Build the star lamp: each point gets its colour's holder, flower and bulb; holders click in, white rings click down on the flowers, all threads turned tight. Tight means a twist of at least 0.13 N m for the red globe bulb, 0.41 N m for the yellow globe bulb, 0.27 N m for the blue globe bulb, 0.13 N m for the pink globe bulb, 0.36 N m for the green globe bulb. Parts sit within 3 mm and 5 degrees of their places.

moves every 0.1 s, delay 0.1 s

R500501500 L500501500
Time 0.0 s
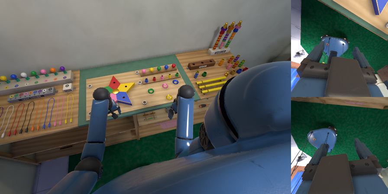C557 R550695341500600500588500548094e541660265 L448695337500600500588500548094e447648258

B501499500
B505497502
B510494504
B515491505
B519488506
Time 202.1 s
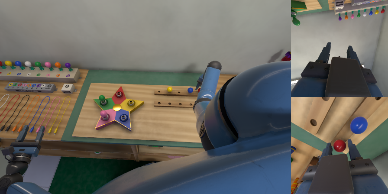C557 R601703391500600499429500570039e567637319 L367659306488510599406467492054e446660214

hold
R500502500
hold
hold
R500494500
R500485500
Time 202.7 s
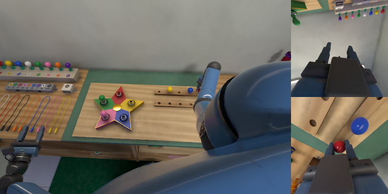C557 R601702391500600499429500570037e567638319 L367659306488510599406467492054e446660214

R498476500500497500500
R494469500500494500500
R483464499500492500500
R470465498500491500500
R456477497500490500500
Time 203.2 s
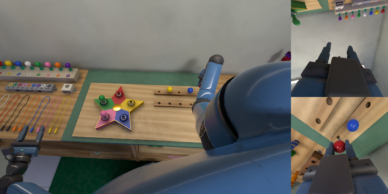C557 R595686391500600500423500563037e563640317 L367659306488510599406467492054e446660214

R447489497499490500500
R442497497499489501500
R441500497500488501500
R442502496500487500500
R443502496500486500500
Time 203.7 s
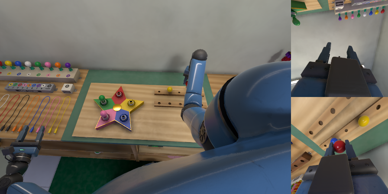C557 R565681389500600500411500545037e549646313 L367659306488510599406467492054e446660214

R442501497500486501500
R442501498501486501500
R442501497501486501500
R442501496500486500500
R442501497499486500500
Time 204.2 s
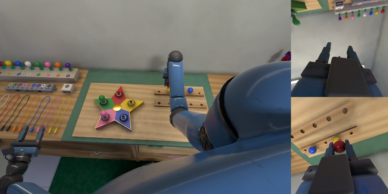C557 R533681387500600501402500520037e537647311 L367659306488510599406467492054e446660214

R442501497499486501500
R443501497499486501500
R443501497500486500500
R442501497500486500500
R442501496500486501500
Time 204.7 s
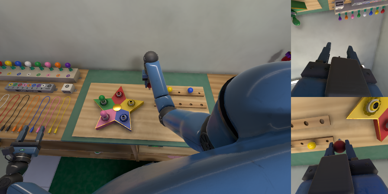C557 R501681386501600500400501492037e524644313 L367659306488510599406467492054e446660214

R443500497500487501500
R443501497500488500500
R442501497500488500500
R444501496500489501500
R451501497500490501500
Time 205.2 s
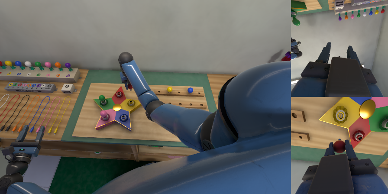C557 R468681384501600500405501468037e508635317 L367659306488510599406467492054e446660214

R460503498501491501500
R475508499501492501500
R488512499500493501500
R497509500
R500503500500499500500
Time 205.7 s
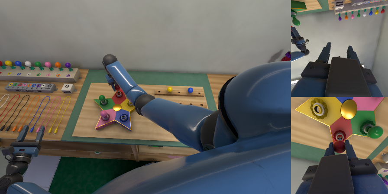C557 R453684383500600500411500454037e501630319 L367659306488510599406467492054e446660214

hold
hold
R500503501
R500506501500501500500
R500509501
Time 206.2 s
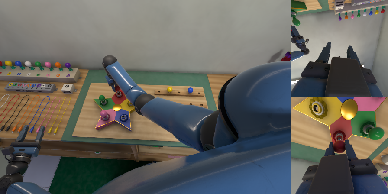C557 R453686383500600500411500454037e501630319 L367659306488510599406467492054e446660214

R500511500
R500511500
R500510500501504500500
R500506500501523500500
R500504500500544500500
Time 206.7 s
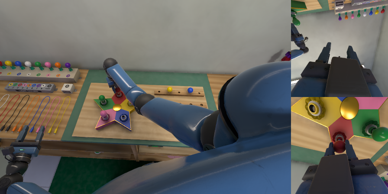C557 R453690384500600500405500468037e500630320 L367659306488510599406467492054e446660214

R500504500500554500500
R500504500500556500500
R500504500500556500500
R500504500500557500500
R500504500500557500500
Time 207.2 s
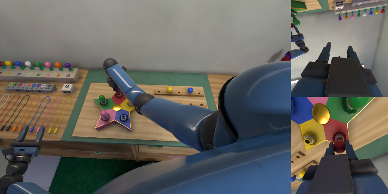C557 R453690383500600500425500566037e500629320 L367659306488510599406467492054e446660214

R500504500500556500500
R500504500500555500500
R500504500500556500500
R500504500500556500500
R500504500500557500500
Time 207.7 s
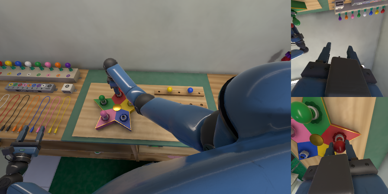C557 R453690383500600500521500598037e500629320 L367659306488510599406467492054e446660214

R500504500500557500500
R500504500500556500500
R500503500500556500500
R500503500500556500500
R500503500500556500500
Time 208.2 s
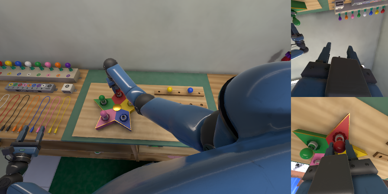C557 R453690383500600500596500529037e501630319 L367659306488510599406467492054e446660214

R500502500500556500500
R500502500500556501500
R500502500500556501500
R500502500499556500500
R500501500500556500500
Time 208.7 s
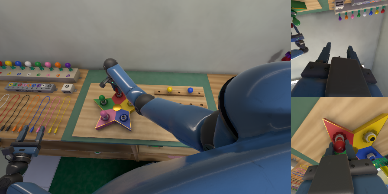C557 R453690383500600500571500430037e501629319 L367659306488510599406467492054e446660214

R500501500500555500500
R500501500500555501500
R500501500500555501500
R500501500500555500500
R500501500500556500500
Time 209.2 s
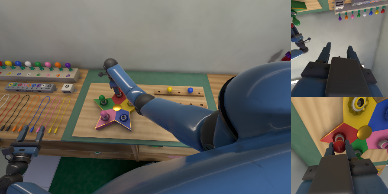C557 R453690383500600500474500403037e501630319 L367659306488510599406467492054e446660214

R500501500500552500500
R500501500500532500500
R500501500500511500500
hold
hold
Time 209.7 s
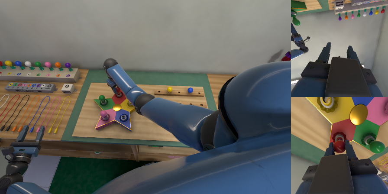C557 R453690383500600500431500428037e501630319 L367659306488510599406467492054e446660214

R500501500500500500510
hold
hold
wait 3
R500500500500496500500
R500498500500476500500
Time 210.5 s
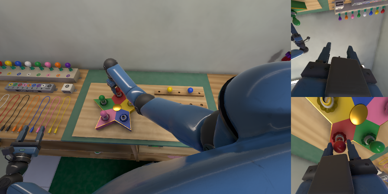C557 R453690383500600500431500427047e501630319 L367659306488510599406467492054e446660214

R500497500500455500500
R500498500500447500500
R500500500500445500500
R500501500500445500500
R500501500500445500500
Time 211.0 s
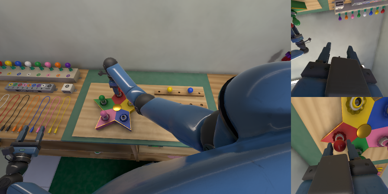C557 R453689383500600500512500401047e501630319 L367659306488510599406467492054e446660214

R500501499500444500500
R500501499500444500500
R500501500500445500500
R500501500500445500500
R500501500500445500500
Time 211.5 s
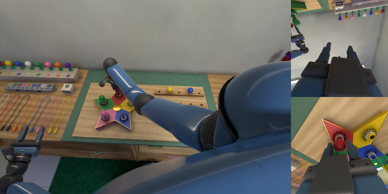C557 R453689383500600500593500462047e501630319 L367659306488510599406467492054e446660214

R500501500500444500500
R500501500500444500500
R500501500500445500500
R501501500500445500500
R501501500500445500500
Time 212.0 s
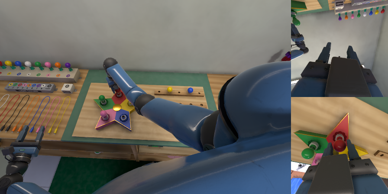C557 R453689383500600500578500562047e501630319 L367659306488510599406467492054e446660214

R500501500500444500500
R500501500500445499500
R500501500500445499500
R500501500500445500500
R500501500500444500500
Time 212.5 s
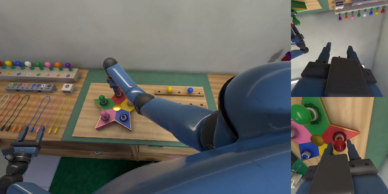C557 R453689383500600500483500599047e501630319 L367659306488510599406467492054e446660214

R500501500500445500500
R500500500500445500500
R500501500500445500500
R500501500500444500500
R500501500500444500500
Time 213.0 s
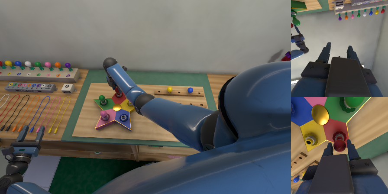C557 R453689383500600500406500533047e501630319 L367659306488510599406467492054e446660214

R500501500500445500500
R500501500500449500500
R500501500500468500500
hold
hold
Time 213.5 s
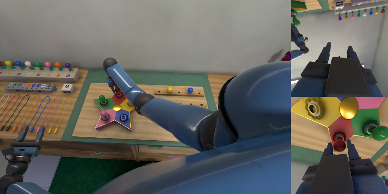C557 R453689383500600500411500454047e501630319 L367659306488510599406467492054e446660214

R500501500500500500500
hold
R500501500500500500481
hold
hold
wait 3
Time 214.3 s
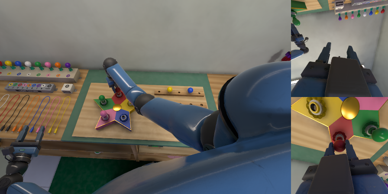C557 R453689383500600500411500454038e501630319 L367659306488510599406467492054e446660214

R500500500500504500500
R500501500500524500500
R500501500500544500500
R500501500500553500500
R500501500500556500500
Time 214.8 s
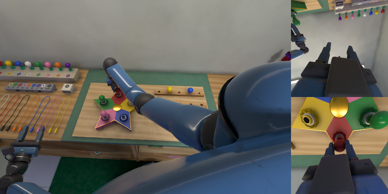C557 R453689383500600500400500509038e500629319 L367659306488510599406467492054e446660214

R500501500500556500500
R500501500500555500500
R500501500501555500500
R500501500501556500500
R500501500500556500500
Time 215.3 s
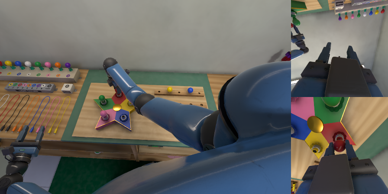C557 R453689383500600500459500591038e501630319 L367659306488510599406467492054e446660214

R500501500500555500500
R500501500500555500500
R500501500500555500500
R500501500500556500500
R500501500500556500500
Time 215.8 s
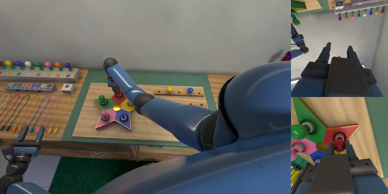C557 R453689383500600500560500580038e501630319 L367659306488510599406467492054e446660214

R500501500500556500500
R500501500500555500500
R500501500500555500500
R500501500500556500500
R500501500500556500500
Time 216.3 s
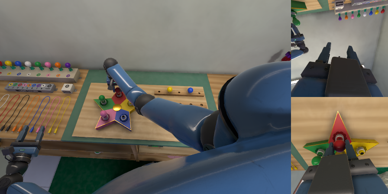C557 R453689383500600500599500486038e501630319 L367659306488510599406467492054e446660214

R500501500500555500500
R500501500499555500500
R500501500499555500500
R500501500500555500500
R500501500500556500500
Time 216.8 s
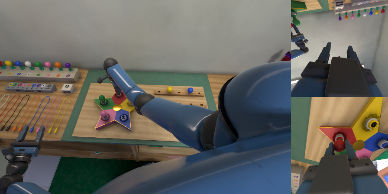C557 R453689383500600500537500407038e501630319 L367659306488510599406467492054e446660214

R500501500500556500500
R500501500500555500500
R500501500500555500500
R500501499500552500500
R500501499500532500500
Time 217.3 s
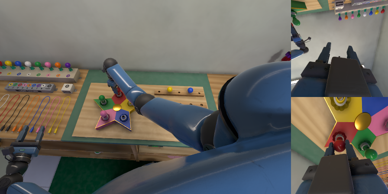C557 R453690383500600500438500421038e501630319 L367659306488510599406467492054e446660214

R500501500500511500500
hold
hold
R500501500500500500510
hold
hold
